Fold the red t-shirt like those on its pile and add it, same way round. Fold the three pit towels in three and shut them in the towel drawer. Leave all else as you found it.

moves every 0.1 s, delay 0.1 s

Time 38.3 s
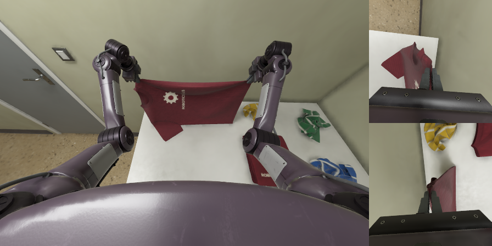C558 R589614391500592540499540408005e565601289 L435615391500592540500460592004e442600290 E500557

R499478505509500499500 L499477506509501500500
R500477505509500499500 L500478505509500500500
R500478506509500500500 L500477505509500499500
R500478506509500500500 L500478505508500499500
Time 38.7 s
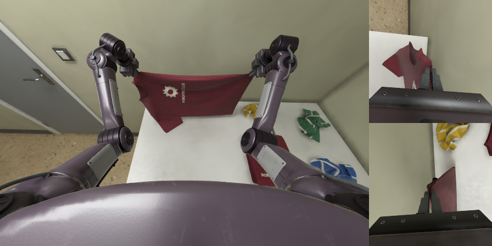C558 R589605394500586552499552414005e563601289 L435605394500585552501448585004e441600290 E500557

R500477505509500500500 L500477506509500500500
R499477505509500500500 L499477505509500500500
R499477505509500499500 L500477505509500500500
R500478505509500499500 L500477505509500500500
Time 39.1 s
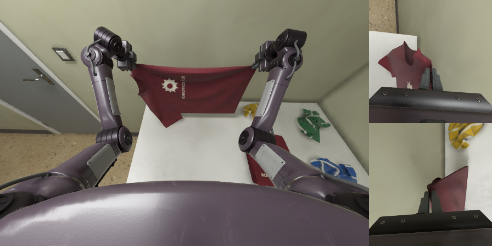C558 R589595397500578563499563422005e562600290 L434595397501578563501437578004e440600290 E500557

R500478505509500500500 L500477505509500500500
R500478505509500500500 L500477505509500500500
R499477505509500500500e493496505 L500477505509500500500
R499478504508500500500e493495505 L500479504508500500500
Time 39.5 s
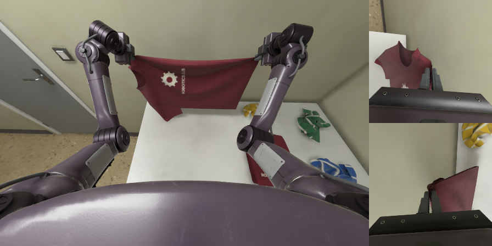C558 R589586400500569573500573431005e559600291 L435586400500569572501428569004e437599290 E500557

R499486502505500499500 L499486502505500500500
hold
R500499498501500500500
R501499498
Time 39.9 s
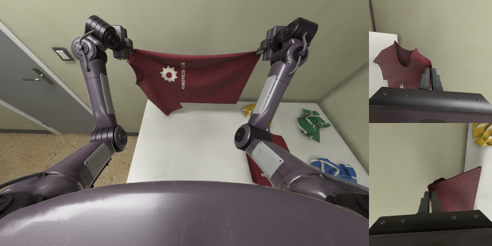C558 R589581401501564577500577436005e558599292 L435581402500564576501424564004e436599290 E500557

hold
hold
hold
hold
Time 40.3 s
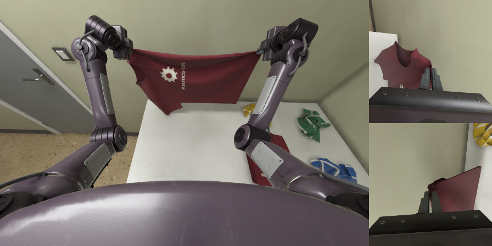C558 R589581401500564577500577436005e558599291 L435581402500564576501424564004e436599290 E500557

hold
hold
hold
hold
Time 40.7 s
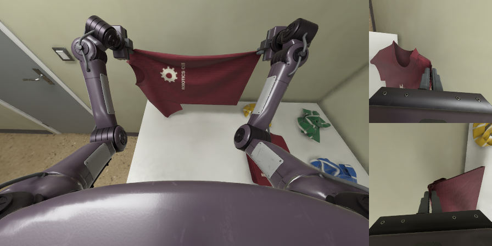C558 R589581401500564577500577436005e558599291 L435581402500565576501424565004e436599290 E500557

hold
hold
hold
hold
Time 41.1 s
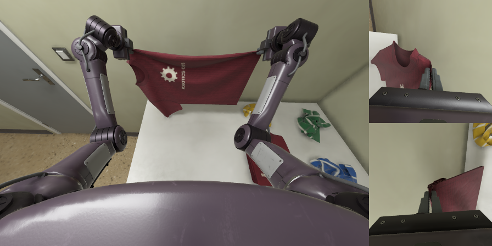C558 R589581401500564577500577436005e558599291 L435581402500565576501424565004e436599290 E500557

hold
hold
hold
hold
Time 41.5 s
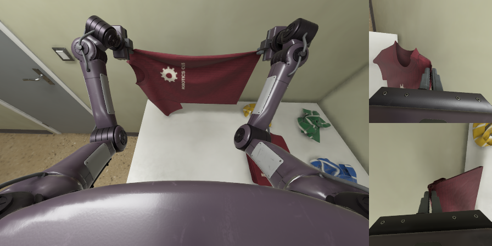C558 R589581401500564577500577436005e558599291 L435581402500565576501424565004e436599290 E500557

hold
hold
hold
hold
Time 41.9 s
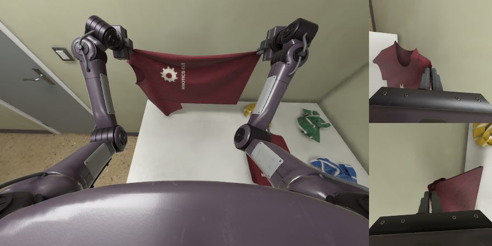C558 R589581401500564577500577436005e558599291 L435581402500565576501424565004e436599290 E500557

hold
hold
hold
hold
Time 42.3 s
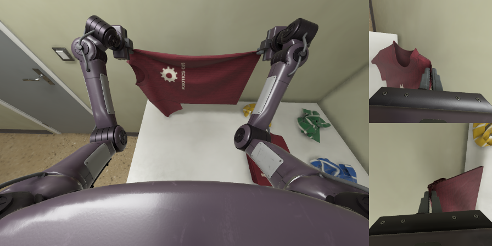C558 R589581401500564577500577436005e558599291 L435581402500565576501424565004e436599290 E500557

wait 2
Re506498501
Re510498501
Re512497502
Re512497502
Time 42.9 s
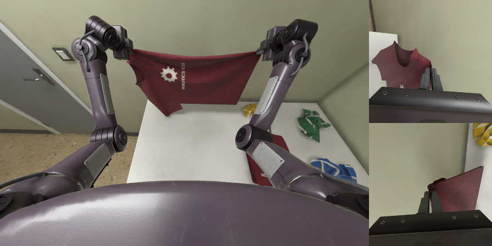C558 R589581401501564577500577436005e561599291 L435581402500565576501424565004e436599290 E500557

Re513496503
Re514495503
Re515494503
Re517493502
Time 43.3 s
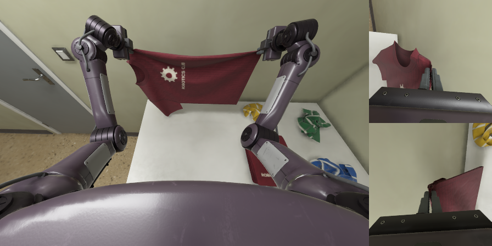C558 R589581401501564577500577436005e564598292 L435581402500565576501424565004e436599290 E500557

Re518492502
Re520491502
Re523491501
Re523490501
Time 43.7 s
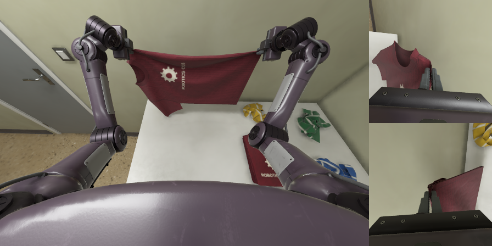C558 R589581401501564577500577436005e574595292 L435581402500565576501424565004e436599290 E500557

Re524489500
Re527487498
R499498498e528486497
Re528485497
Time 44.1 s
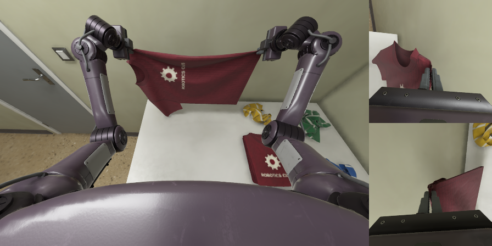C558 R589581401501564577500577436005e584591291 L435581402500565576501424565004e436599290 E500557

Re528484496
Re527482495
Re525481494
Re524480494
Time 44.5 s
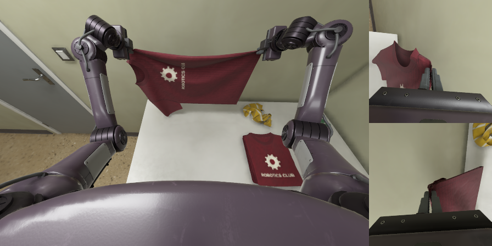C558 R589581401501564577500577436005e593586289 L435581402500565576501424564004e436599290 E500557

Re522479495
Re520478495
R500495502e512478500 L498495502
R501488508 L497488509
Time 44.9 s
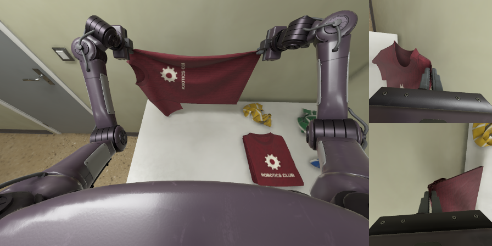C558 R589581401501564577500577436005e604578286 L435581402500565576501424565004e436599290 E500557

R501484511500500500500 L496485511501499499500
R501487507 L495488506
R500494496500500500500 L496494496
R500501483500500500500 L498501483
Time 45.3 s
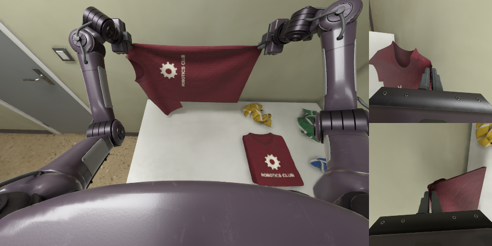C558 R590577405501564576500576436005e604572288 L433576405500564577500423564004e435594293 E500557

R500508475 L500508476500500500500
R500513476499500500500 L501513476
R499517480 L499517479499500500500
R498519482499500500500 L498519482498500500500
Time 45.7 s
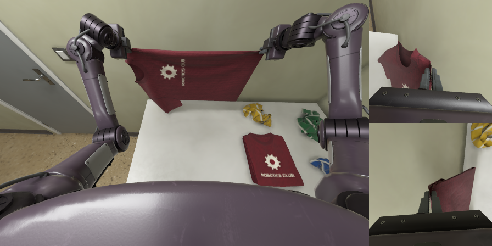C558 R590581397501565576500576435005e608577282 L433581397500564577500423564004e438602288 E500557

R498519482498500500500 L498519483498500500500
R499517482 L498519482498500500500
R499517481499500500500 L498518481
R499518479499500500500 L499518480499500500500
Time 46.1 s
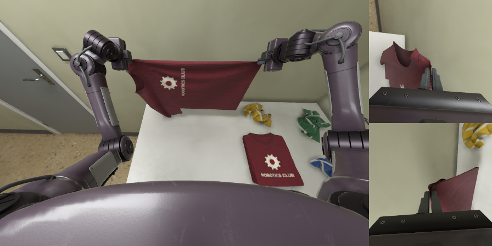C558 R590590389501567575500575433005e612581274 L433590390500566575500425566004e441609281 E500557

R499518480498500500500 L499518480498500500500
R499518481 L499518481
R499518481499500500500 L499519482499500500500
R499518481499500500500 L498519481498500500500
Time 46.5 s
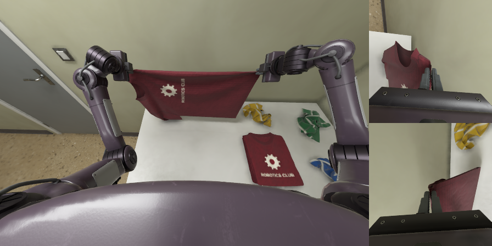C558 R590597382500568573500573432005e615583269 L433597383500568574500426568004e443613276 E500557

R499517481498500500500 L498518481
R499517481 L498518481499500500500
R499518481499500500500 L499518481499500500500
R498519480499500500500 L499518481498500500500
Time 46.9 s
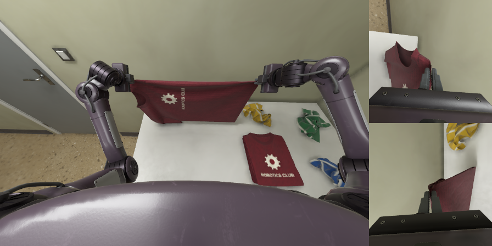C558 R590607373500570572499572430005e619585258 L433607374500569572500428569004e445619265 E500557

R499518480498500500500 L499518481498500500500
R499518481497500500500 L498519480497500500500
R499517481496500500500 L498519480496500500500
R499517480496500500500 L498518481496500500500
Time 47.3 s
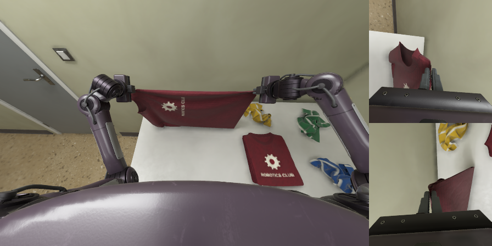C558 R590615366500572569499569428005e622584251 L433615366500572569500431572004e447622258 E500557

R498518480496500500500 L498518481496500500500
R499519480496500499500 L499518480497500500500
R499518480497500500500 L499519480497500500500
R499517479497500500500 L498519480496500500500
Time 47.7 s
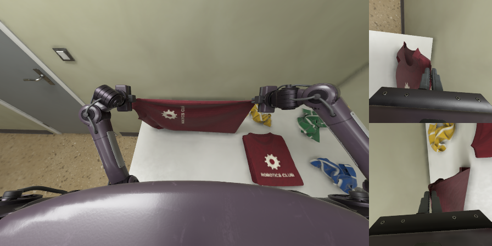C558 R590623359500576565500565424005e623583247 L434623359500575566500434575004e448624252 E500557

R499517479496500500500 L498518480496500500500
R500518480496500500500 L499518480496500500500
R499518481496500500500 L499518481496500500500
R499518480496500500500e500501492 L498519481496500499500
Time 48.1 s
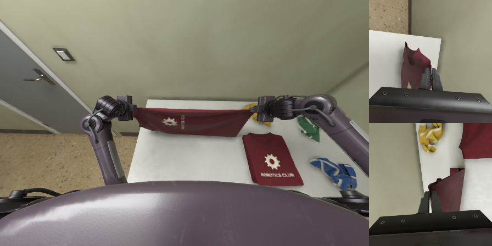C558 R590631350500579561499561421005e626580241 L434631351500579561500439579004e449625244 E500557

R499518480496500500500e501500491 L498519480496500499500
R499518479496500500500 L499518480496500500500
R499517480496500499500 L498518480496500501500
R499518480497500499500 L498519480496500500500
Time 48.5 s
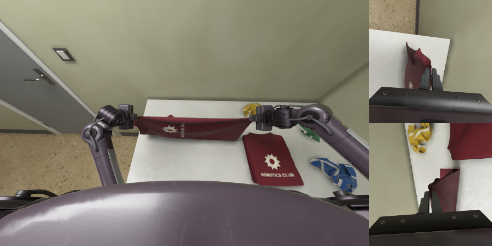C558 R590640341500584555499555416005e627578236 L433641342501583556500444583004e449626234 E500557

R499518479496500500500 L499519480496500500500
R499518479496500500500 L499518480496500500500
R499517480496500500500 L498518481496500500500
R499518480496500500500 L499519481496500500500
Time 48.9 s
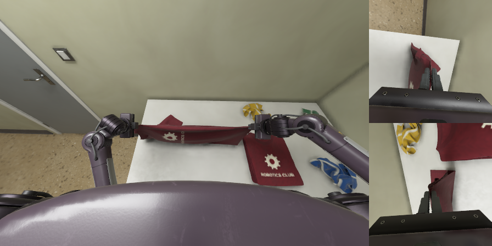C558 R590648334500586551500551414005e627576233 L434648335500586551500449586004e447626227 E500557

R499518480495500500500 L499519480495500500500
R499518479495500500500 L499518480495500500500
R500517480495500500500 L499518480495500500500
R500518480495500500500 L498519480495500500500e499497486
